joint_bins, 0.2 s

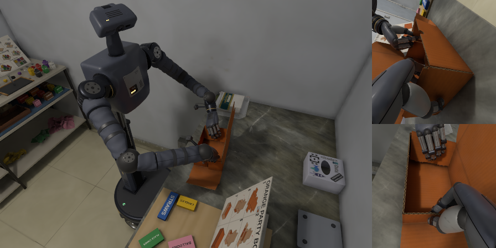R joints 60 27 -76 73 95 -61 -33, 523 -52 955, -28 0 -96, 28 96 -8, 0, tips 12 40 124, 17 49 125, 7 45 63, -10 43 55, -22 42 50. L joints 14 42 -31 105 65 -47 -69, 505 165 941, 50 -4 -87, -9 99 -10, 32, tips 16 -26 123, 21 -72 125, 4 -75 125, -12 -71 122, -28 -73 109. Torso joints 845. Base. Camera 794 -743 1875, -35 66 -67, 89 45 -3

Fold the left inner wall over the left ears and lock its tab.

128 128 128 128 128 128 128 0 128 128 128 128 128 128 128 128 128 128 128 128 128 128 128 120 130 130 130 128 141 118 37 128 125 127 128 130 127 128 130 128 128 130 128 129 130 128 128 128 128 128
